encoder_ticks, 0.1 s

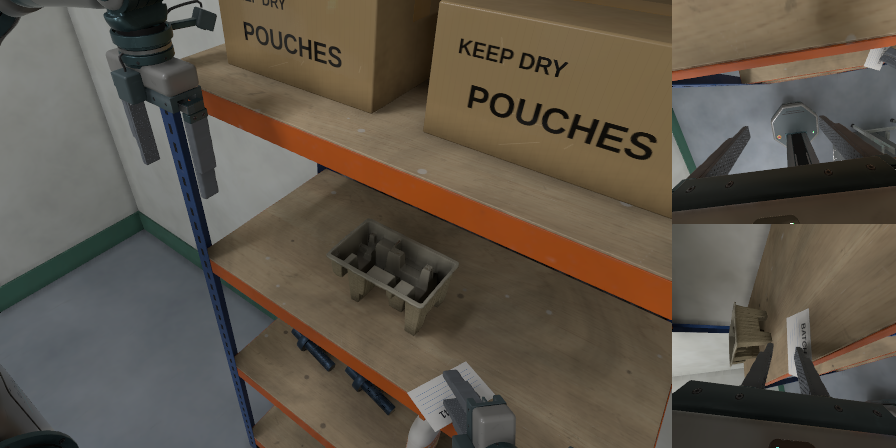R joints -5 62 9 118 94 -50 -121, 564 -366 40, 62 63 -48, -33 -34 -88, 39. L joints 131 26 -89 107 -49 97 -96, 438 66 347, 0 0 -100, 0 -100 0, 128. Torso joints 718. Camera 141 -473 721, 59 48 -64, 63 -78 0
1996,2753,2150,3395,3118,1480,672,39,3535,2339,1037,3260,1487,3148,953,128,718

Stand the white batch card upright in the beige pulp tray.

1867,2693,2274,3481,3032,1520,736,39,3535,2340,1037,3261,1487,3148,954,128,718
